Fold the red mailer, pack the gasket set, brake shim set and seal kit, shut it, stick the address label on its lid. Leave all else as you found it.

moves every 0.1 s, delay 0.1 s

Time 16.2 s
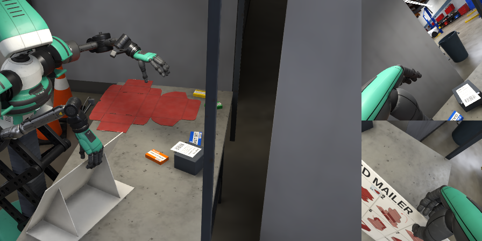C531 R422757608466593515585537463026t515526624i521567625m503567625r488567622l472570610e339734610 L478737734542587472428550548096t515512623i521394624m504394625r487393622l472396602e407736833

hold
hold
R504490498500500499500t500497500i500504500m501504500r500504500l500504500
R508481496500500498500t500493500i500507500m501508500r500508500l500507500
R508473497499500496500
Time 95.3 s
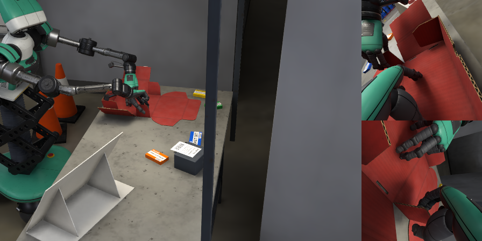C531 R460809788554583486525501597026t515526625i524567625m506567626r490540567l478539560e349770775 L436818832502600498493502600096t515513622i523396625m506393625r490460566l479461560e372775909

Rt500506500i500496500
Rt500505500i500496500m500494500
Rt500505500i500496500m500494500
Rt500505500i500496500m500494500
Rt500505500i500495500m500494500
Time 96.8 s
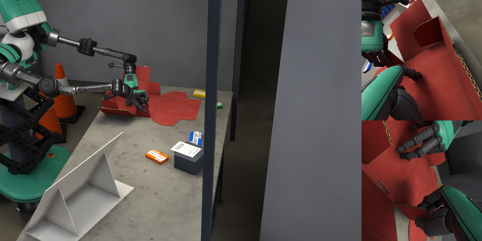C531 R460809788554583486525501597000t515541624i524553625m505552625r490540563l479539557e349770775 L436818832502600498493502600096t515513622i523396625m506393625r490460566l479461560e372775909

R502502499r500500497l500500498
hold
Rr500501497l500500498
R502501499
R500498501t505535480r500501498l500501498
R496495503 Lm499503501
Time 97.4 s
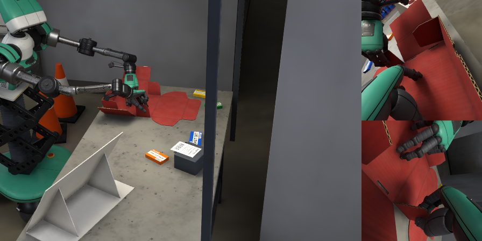C531 R460809788554583486524501597000t515541624i522553625m506552625r490540558l479539553e349770775 L436818832502600498493502600096t515513622i523396625m506393625r490460566l479461560e373775909

R492492503
R488490502r499501499l500501499 Lt500495501
R484490502 Lm499503502
R481490503e484510477
R479492504r500502499 Lm498503503
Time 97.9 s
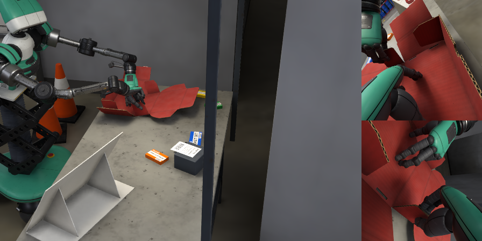C531 R455805789555582485525501597000t515540624i522552624m506552625r490542557l478541551e344775767 L436818831502600498493502600096t515513622i523396625m508394624r490460566l479461560e373774908

R478495504 Lm497503503
R477499504
R477503504 Lm496503502
R479507504 Lm496503502
R481510503 Lm495503502
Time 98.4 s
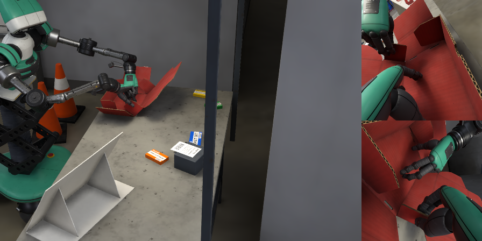C531 R444803792555582485524501597000t514540624i522552624m506552624r490543556l478541551e336781758 L436818831502600498494502600096t515513622i523396625m508393625r490460566l479461560e373774908

R484512502t506537479i498486493m499483491l500501500
R487514501
R491515500
R494516500 Lm495504502
R497514499 Lm495504503
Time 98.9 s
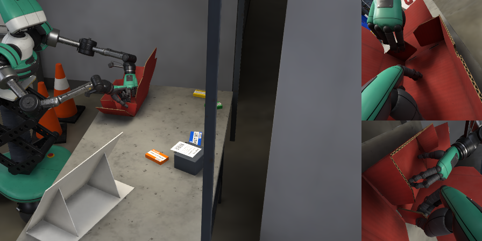C531 R436806793556582486524500597000t513540624i521552624m506552624r490543556l478542551e329785753 L436818831502600498494502600096t514512622i523396625m507393625r490460566l479461560e373774908

R500513498
Lt502496501
R503511498
Lt503496501
Lm496505502
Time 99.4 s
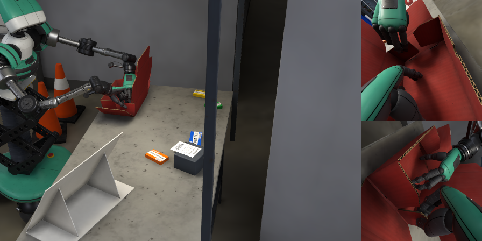C531 R434807794556582486524500597000t512540624i521552624m506552624r490543556l478542551e328786753 L435818831502600498494503600096t514512622i523396625m506393626r490460566l479461560e372775908

hold
hold
Lt504496501
Lm496505501
Rt509537479
hold
hold
Lt504496501
Lt505496501
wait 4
Lt505496501m496506503
hold
Lt506496501
hold
hold
hold
Rt510537478
hold
Lt506496501
hold
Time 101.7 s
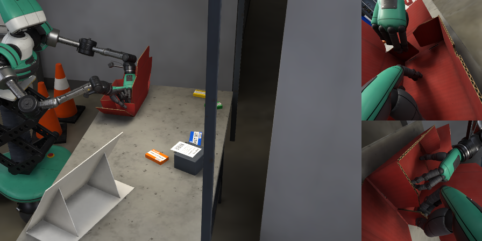C531 R434807794556582486524500597000t513540624i521552624m506552624r490543556l478542551e328786753 L436818831502600498495502600096t515512622i523396625m506393625r490460566l479461560e373774908

Lm496507502
Lt507496501
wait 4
R501513498 L501495503t505493503i500501500m497506502
R499515498 L500471504t502484503i500506500m499508500
R499515497 L500447503t497481502i500511500m502512500
Rt507536480i498484492m498482490 L498437502t496487500m502509499
L498438506t498491499i501510499m501511499e505471506
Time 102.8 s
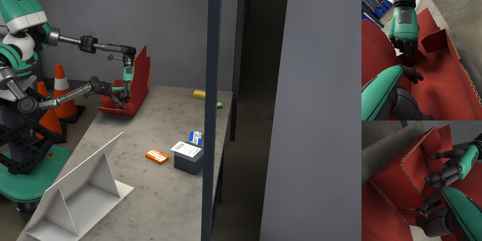C531 R434808794556582486524500597000t513540624i521552624m506552624r490543556l478542551e327786752 L435804833501600500493500600075t516495625i523406626m506404626r490460566l479461560e374771910

L500444513500498500500t499498500i501510500m500512500e504474511
L504458531498496498500t500497500i500505500m500505500e498486529
L506475549495494496500i500504500m500505500
L508490561494493495500t501486499i499506500m500505499r500499499l500499499
L508498563494493495500t500499500i500502500m500502500r499500500l500499500
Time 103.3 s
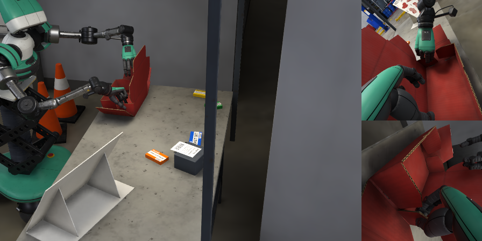C531 R434808794556582486524500597000t513540624i523551624m507552624r490543556l478542551e327786752 L436782847506600496487505599057t515489625i524417625m506416625r490460566l479461560e374762921

L509501562494492495500
L509501562494492494500m500499500r500500501l501500500e476507547
L509501563494492494500t500503500e473504544
L508501563495492494500e472503540
L508502562495492495500e472502535
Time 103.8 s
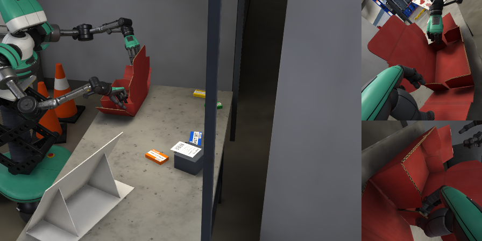C531 R434808794556582486524500597000t513540624i523551624m507552624r490543556l478542551e327786752 L440781879518597486475518595056t515488625i524418625m506417625r490460566l479461559e363767946

L508502558495493495500e474501530
L506501538496496497500
hold
hold
Rt508536479
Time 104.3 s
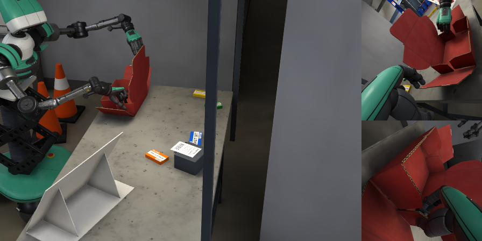C531 R434808794556582486524500597000t513540624i523551624m507552624r490543556l478542551e327787752 L442781898525595482469526591056t515489624i524418625m506417625r490460566l479461559e353767959

hold
hold
hold
L500500499
hold
hold
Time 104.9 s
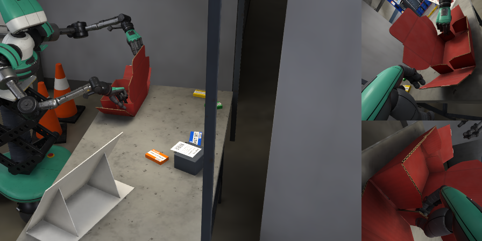C531 R434808794556582486524500597000t513540624i523551624m507552624r490543556l478542551e327786752 L442780898525595482469526591056t515489624i524418625m506417625r490460566l479461559e353767958

hold
L506524508497499499500
L509545515494499498500
L509554513491500497500
L506545501490501497500
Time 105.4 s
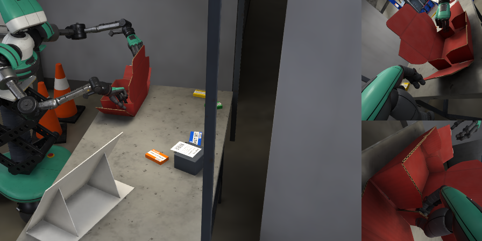C531 R434808794556582486524500597000t513540624i523551624m507552624r490543556l478542551e327787752 L444791901527594477468531590056t515489624i524418625m506417625r490460566l479461559e350770960

L501532487492502497500
Rt509537479 L498519479494502498500
L497503476e500503498
L497493475e503497499
L496483474
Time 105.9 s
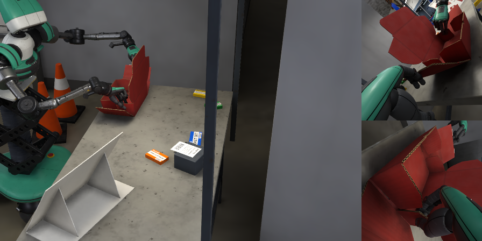C531 R434808794556582486524500597000t514540624i523551624m507552624r490543556l478542551e327786752 L443801894529589466472542586056t515489624i524418625m506417625r490460566l479461559e347778959

L495479472
L495477469
L495479467500501500500
L495482465500503500500
L495485463500504501500
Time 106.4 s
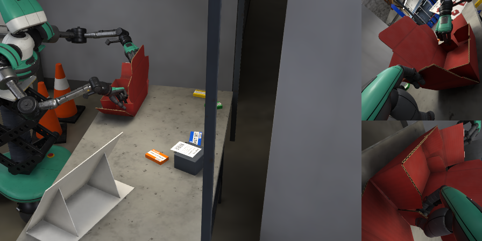C531 R434809794555582486524500597000t514540624i523551624m507552624r490543556l478542551e327787752 L440790879529589466473542587056t515489624i524418625m506417625r490460566l479461559e351776957

L495491460502507501500
L496496459504510501500
R502511498 L497501459507513501500e524495470
L499504462511515501500e526490466
L501511467517517501500i500497501
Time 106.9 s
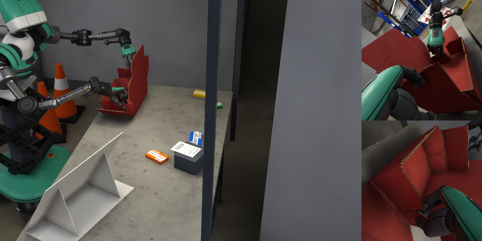C531 R434808794556582486524500597000t514540624i523552624m507551624r490543556l478542551e327786752 L437787860522592468487535593055t515489624i523420625m506417625r490460566l479461559e360775946

Rm498483491 L503519473521519501500i500495501
L505523481522518500500
L505526489520516499500i501495500
L504527496513511499500
L504527500506508499500
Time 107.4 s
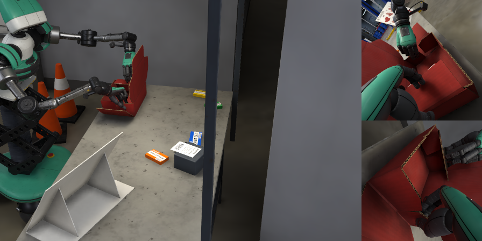C531 R434809794556582486524500597000t513540624i522551624m505552624r490543556l478542551e327786752 L438796851517598495516503599057t515489624i523416626m506417625r490460566l479461559e372768926

L503519501
L502510501
L502504500501500500500i501500500
Li501501500
hold
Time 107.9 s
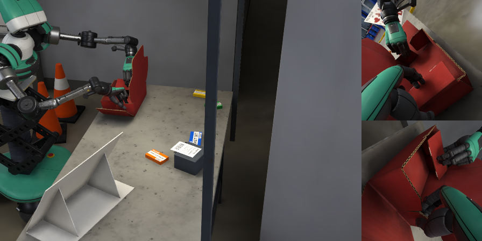C531 R434809794556582486524500597000t513540624i522551624m505552624r490543556l478542551e327786752 L438801851517598496521500598057t515489624i524416626m506417625r490460566l479461559e372769923

Lt500497500i500502500m500502501
L501507499t500495500i500505500m500504501
L501511498m500505500
L501513499t500496500i500505500m500505500
L502513501t500496500i500505500m500505500
L503514503i500505500m500505500
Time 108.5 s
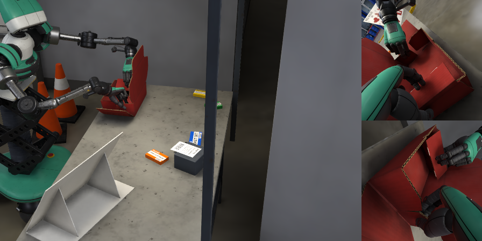C531 R434809794556582486524500597000t513540624i522551624m505552624r490543556l478542551e327786752 L438803850517598496521500598048t515484625i523420625m506422625r490460566l479461559e372769922

L503514504t500501500m500505500
L503515505m500505500
L504515505i501504500
L504516506m501505500
L504517507i501504501
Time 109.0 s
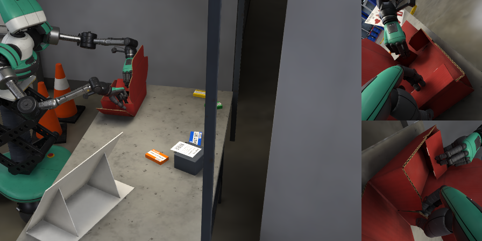C531 R433809794556582486524500597000t513540623i522551624m505552624r490543556l478542551e327786752 L438803850518598494522502598047t515485625i523422625m506424625r490460566l479461559e372770923

L504517508t500498500i500500501m500501500
L504517509t501492499i500503500m500504499r500500499
L504518509r500500498l500500499
L504519508t500494499r500500497l500500498
L504519508
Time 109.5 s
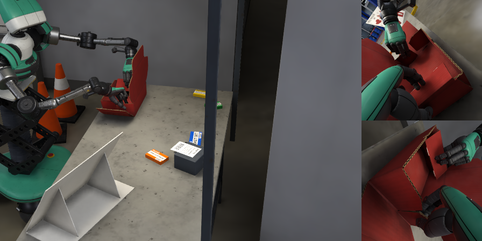C531 R433809794556582486524500597000t513540623i522551624m505552624r490543556l478542551e327786752 L438804851518598493522503598045t516480624i523419625m506421625r490460565l479461559e372771923

L504519509
Rt511537479i497484492 Li500507500
L504519509
hold
L505519509
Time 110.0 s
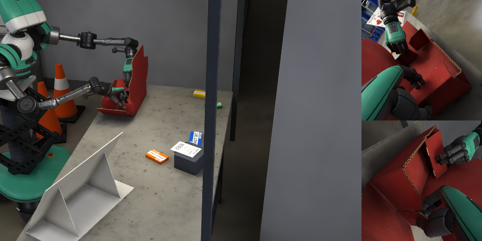C531 R433809794556582486524500597000t513540623i522552624m505552624r490543556l478542551e327786752 L438804852518598492522504598045t515478624i523417625m506419625r490460563l479461557e372771924

hold
hold
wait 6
L504515507502499501500
L504512507498499502500
L504511510493499503500
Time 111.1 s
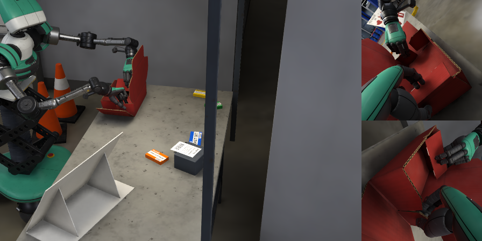C531 R433809794556582486524500597000t513540623i521552624m505552624r490543556l478542551e327786752 L438804852517598491522505597045t515477624i523417625m506419625r490460563l479461557e371771924

L505510512491499503500
L505509512494499502500
L504507508500499501500
L502507501508499499500e503492499
L501507498512499498500
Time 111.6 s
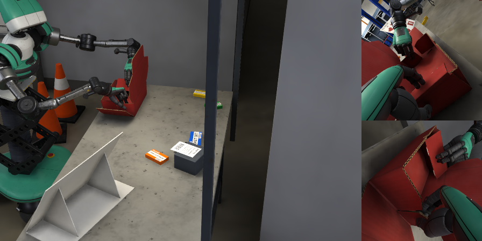C531 R434809794556582486524500597000t513540623i521552624m505552624r490543556l478542551e327786752 L439805854514597479521518596044t515477623i523418625m506418626r490460563l479461557e370775927

hold
hold
L503510503
hold
hold
R502502500500500500500 L502502500500500500500
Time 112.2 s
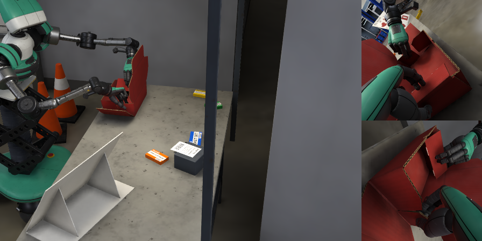C531 R434809794556582486524500597000t513540623i521552624m505552624r490543556l478542551e327786753 L438804853516598487521509597041t515477624i523421625m506422625r490460563l479461557e371772926

hold
hold
hold
hold
R499509498500501503500 L502507503503499500500
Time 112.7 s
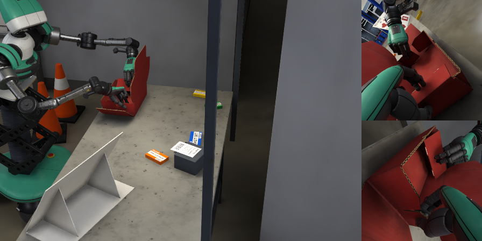C531 R434808794556581487524500597000t513540624i521552624m505552625r490543556l478542551e327786752 L438804852516598486522510597040t515478624i523422625m506424625r490460563l479461557e371772926

R498513496500501504500 L502511504506499500500
L501511502510499500500
R500511497 L501511499511499499500
L502511502504499500500
L503511508495499502500
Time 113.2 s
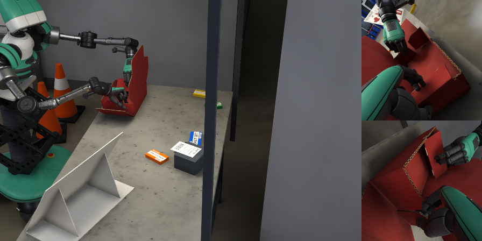C531 R433809794555582487524500597000t513540623i521552624m505552625r490543556l478542551e327786752 L438804852518598496521500598040t515479624i523423625m506425624r490460563l479461557e372770924

Rm499481489 L504510513489499504500
L504509514488500504500
L504508511493500502500
R500511497m498482490 L503507507499499501500
L502506501507499499500
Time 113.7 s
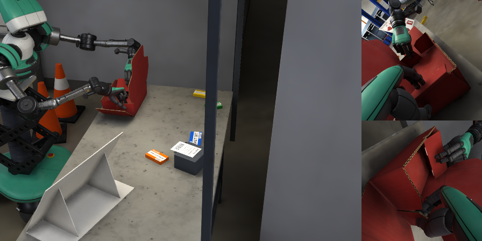C531 R433809794555582487524499597000t513540623i521552624m507552624r490543556l478542551e327786752 L439805854513597479521518596043t515477623i523419626m506419626r490460563l479461557e370774927

L501506501508499499500
hold
L502507504
R501501500500500500500 L502501500500500500500
hold
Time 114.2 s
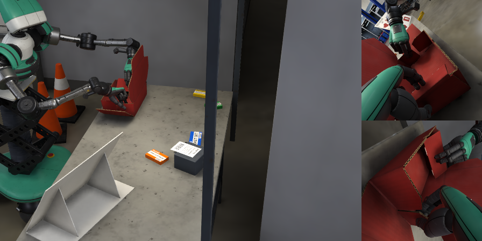C531 R433809794555582487524500597000t513540623i521552624m506552624r490543556l478542551e327786752 L439805853515598485521512597041t515476623i523420625m506421625r490460563l479461557e370773926

hold
hold
hold
R501509498500500503500 L500505502504499500500
R500514498499501504500 L500507502508499499500
R500514497 L500508499511499498500
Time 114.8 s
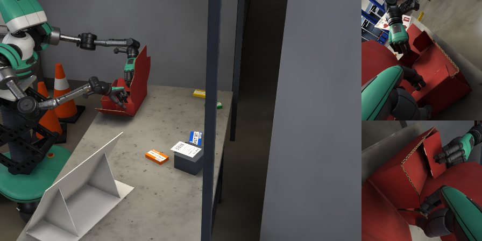C531 R434808794556582487524499597000t513540624i521552624m506552625r490543556l478542551e327786752 L439805853515598486521511597039t515477624i523423625m506424625r490460563l479461557e371773926

R501513497 L500508496512500498500
L500508497509500499500
hold
hold
R504508497t508529486i499488494m499486493 L501504500
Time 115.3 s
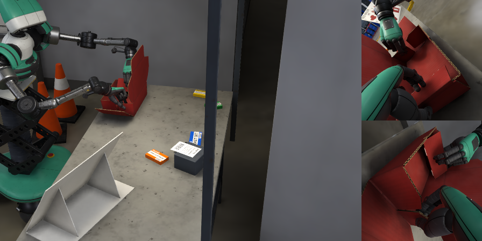C531 R433809794555582486524500597000t513540624i521552624m506552624r490543556l478542551e327786752 L438805852519598498521498598040t515480624i523424625m506426624r490460563l479461557e372770923

R505504496t503510497i500496498m500495498 L501500499500500501500t500499500i501501500m501500501
R506501496t500499500i499501500m501500500 L501496497499500502500t500502500i501500500m501498501r500500502l500500501
R506499496t501499500i499502500m502501500 L501492497498500501500t500503500i501499500m500496501l500500502
R505499498t501499500i500503501m500502500 L500493497i500499500r500500502
R503498499t501499499i500503500m500502499 Lt500501500
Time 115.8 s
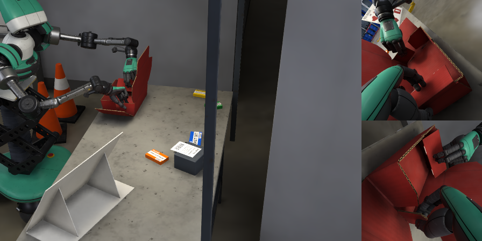C531 R435807793554583486525501597001t512537624i521553624m506554625r490543556l478542551e328785753 L438803851517599497521500598045t515483624i524423625m506424625r490460565l479461558e372770923

R500497500t501495500i500506501m500507500r500499501l500499501
R495493501t501489500i501512501m500512500r500499502l501498504 L500500500
R482481504501501500500t501485501i501517501m500516501r500498506l500499503
R470470507503505501500t501483500i501519500m500517500r500499504l501498505 Lt500499500
R470469509506514502500t501482500i501519500m500518500r500497504l500500503 Lt500498500
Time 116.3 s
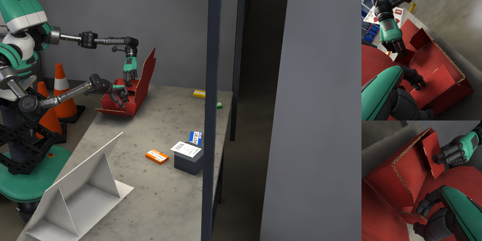C531 R432804794553584486525500597024t514527624i522566625m506566625r490542559l478540554e328784752 L438802851517598496521500598047t515485624i524423625m506423625r490460566l479461559e372769923

R479477508510522504500i501512500m500512500r500498504l500500503
R489485507512527505500l500500502
R494489505513529505500 Li500501501
R496491505513529505500r500501501l501500501 Lt500498500
R497492504513529504500r500501501l501500501
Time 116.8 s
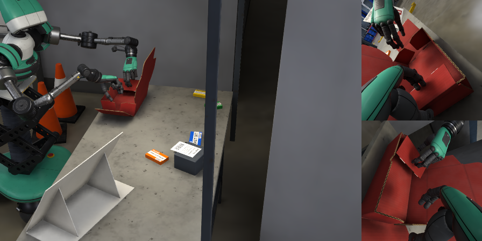C531 R422793797542589482558488580059t515509624i524584625m506584625r490539564l478540558e323785748 L438802851517598496521500598047t515485624i524422625m506423625r490460566l479461559e372769923

R499493504513529504500r500501501 Lt500498500
R499494504513528505500l500499501
R499494504512528505500r500500501 Lt500497500i500501499
R499493504512529505500
R499493504512529505500
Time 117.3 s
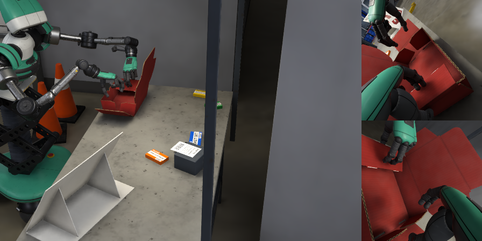C531 R421790799527595486590481538060t515509624i524584625m506584625r490540566l478539560e326788753 L438802851517598496521500598047t515484624i524422626m506423625r490460566l479461559e372769923

R499493503512529505500
R499494503512528504500
R499495503512527504500
R499496502508518503500
hold
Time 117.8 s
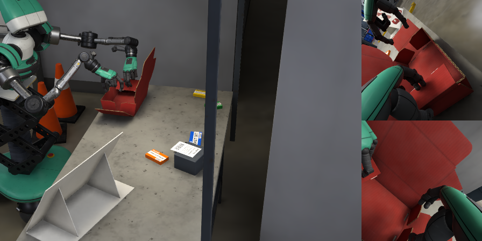C531 R420786801515599497598485486060t515509624i524584625m506584625r490540566l478539560e333789761 L438802851517598497521500598047t515484625i524422625m506423625r490460566l479461559e372769923

Li500502500
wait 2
Li500502500
hold
R498499500
R497498501
hold
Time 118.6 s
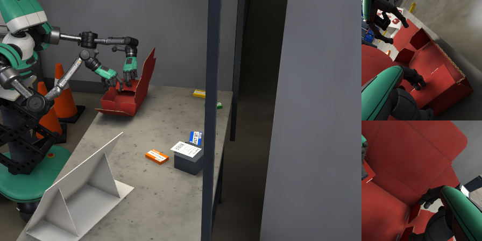C531 R420786801513599498597487480060t515509624i524584625m506584625r490540566l478539560e334788763 L438802851517598496521500598046t515484625i524422625m506423625r490460566l479461559e372769923

hold
Li500503500
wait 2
Rt500499500i500503499m500501500
Rt500488500i500515497m500509499r500499504l501500501
Rt500471495i499526493m499521496r498509529l501500515
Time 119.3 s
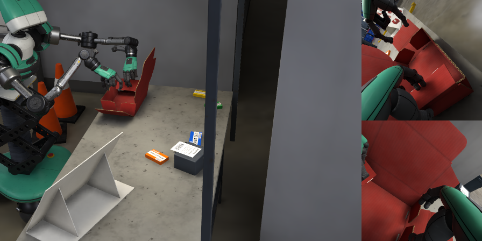C531 R419785802513599498597487480062t515508624i524586625m506585625r490540566l478539560e334788763 L438802851517598496521500598046t515484625i524423626m506423625r490460566l479461559e372769923

Rt498464488i498534487m498537488r496545547l497521540
Rt499469484i498530485m498535486r496581535l490561539
Rt500482487i498520489m499521490r498575510l490583507
Rt501492492i499509494m499511493r502547490l492561486 Lt500497499i500502499
Rr502518491l499527481
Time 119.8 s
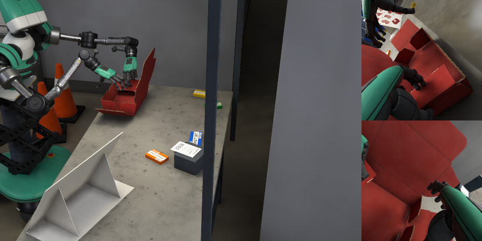C531 R419785802513599499597487480096t514465608i521629608m504627611r486619611l469610598e334788763 L438802851517598496521500598046t515484625i524423626m506423625r490460566l479461559e372769923

Rr501508495l501507492
R500510499499503499500r500503498l501504495
R500529498499508498500 Lt500497500
R499541498499509497500e485517497 Li500502500
R500538498499507498500
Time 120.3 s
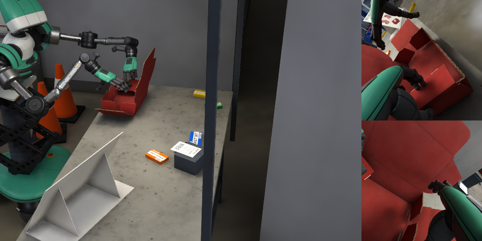C531 R419793801515599497595485473096t515464607i521630607m504631608r487631604l469625584e333791763 L438803851517598496521500598046t515484624i524423625m506423625r490460566l479461559e372769923

R501528498
R502519499 Lt500497500
R503513499
R504510499 Li500501501
R504510499
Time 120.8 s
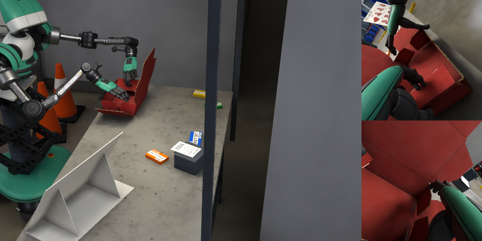C531 R420803800516599496594483470096t515464606i521630607m504631608r487631604l469625583e328795762 L438802851517598496521500598046t515484624i524423625m506423625r490460566l479461559e372769923

R503509499500500499500
Rt501500500
Lt501498500
hold
R501508499499501499500
R500508500500501501500 Li499500499
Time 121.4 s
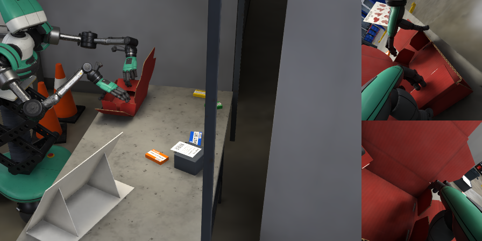C531 R421804800515599497594485470096t514463606i521630607m504631608r487631604l469625583e329795762 L438802851517598496521500598045t515483624i524423626m506423625r490460566l479461559e372769923

R500507500501500504500
R500507500501500504500t502500500
R500507500501500502500
hold
Rm501498502 Lt501499500i501500500
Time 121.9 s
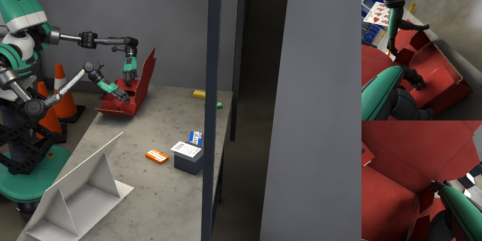C531 R420805801509600499595491469096t515463606i521630607m503632607r487631604l469625583e330795764 L438802851517598496521500598046t515483624i523423625m506423625r490460566l479461559e372769923

Rm501497503
Rm501496503 Li501501500
Rt502501501
Rm501495503
hold
R500506500500500501500t500500501i500494505m500492506r500494505l502495506
